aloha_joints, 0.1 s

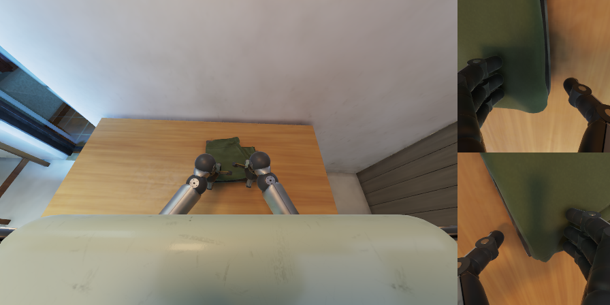R joints -9 6 -25 111 8 -91 28, 407 -103 59, 16 5 -99, 97 -19 14, 74, tips 0 -47 144, 23 45 146, 0 45 147, -23 45 147. L joints -6 10 -35 111 16 -92 11, 396 77 63, 15 -3 -99, -97 16 -16, 75, tips 0 47 145, 23 -45 147, 0 -45 146, -23 -46 147. Torso joints 883. Base. Head 0 60. Camera 119 0 797, 50 0 -87, 0 -100 0
[-0.109, 0.170, -0.604, 1.944, 0.271, -1.614, 0.189, 0.59, 0.000, 0.047, 0.145, 0.023, -0.045, 0.147, 0.000, -0.045, 0.146, -0.023, -0.046, 0.147, -0.165, 0.103, -0.430, 1.945, 0.144, -1.586, 0.482, 0.59, 0.000, -0.047, 0.144, 0.023, 0.045, 0.146, 0.000, 0.045, 0.147, -0.023, 0.045, 0.147, 0.883, 0.000, 0.000, 0.000, 0.000, 1.049]

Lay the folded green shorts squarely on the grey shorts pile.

[-0.105, 0.174, -0.608, 1.958, 0.272, -1.629, 0.193, 0.59, 0.000, 0.046, 0.145, 0.023, -0.045, 0.147, 0.000, -0.045, 0.147, -0.023, -0.045, 0.147, -0.163, 0.105, -0.432, 1.958, 0.144, -1.601, 0.484, 0.59, 0.000, -0.047, 0.144, 0.023, 0.046, 0.146, 0.000, 0.045, 0.147, -0.023, 0.045, 0.147, 0.884, 0.000, 0.000, 0.000, -0.002, 1.048]
